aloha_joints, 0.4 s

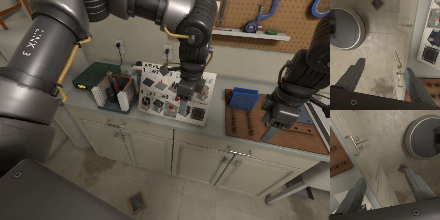R joints 118 16 -113 100 -70 24 84, 521 -132 1206, 0 0 -100, -100 1 0, 70. L joints 119 15 -115 101 -69 24 84, 520 127 1204, 0 1 -100, 100 0 0, 70. Torso joints 893. Base. Head 25 46. Camera 125 31 1590, 63 29 -72, 42 -91 0
[2.079, 0.266, -2.003, 1.759, -1.201, 0.427, 1.464, 0.63, 2.067, 0.276, -1.979, 1.752, -1.226, 0.423, 1.459, 0.63, 0.893, 0.000, 0.000, 0.000, 0.430, 0.801]

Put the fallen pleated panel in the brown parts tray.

[2.081, 0.272, -2.001, 1.766, -1.201, 0.425, 1.467, 0.63, 2.069, 0.268, -1.979, 1.753, -1.229, 0.421, 1.458, 0.63, 0.893, 0.000, 0.000, 0.178, 0.429, 0.803]
